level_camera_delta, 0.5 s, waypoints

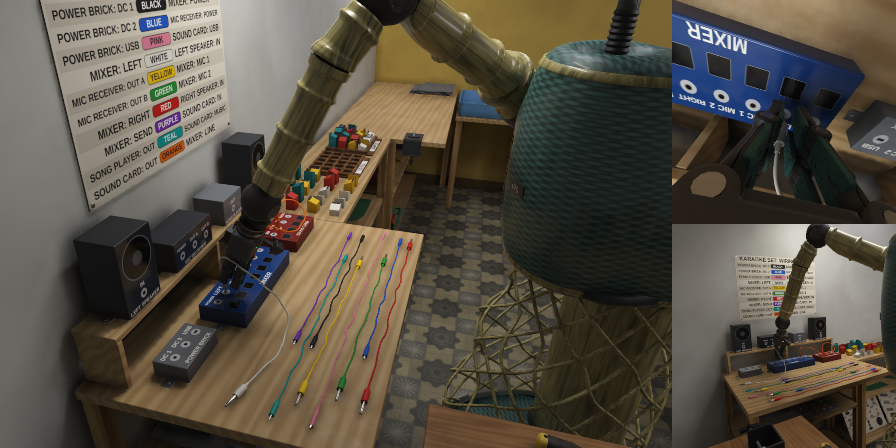R -236 668 995, -36 93 12, -27 2 -96, 12. Base. Camera 762, 1 46 89, 100 -2 0

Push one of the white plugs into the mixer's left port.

R500518500500500501488 B500500500
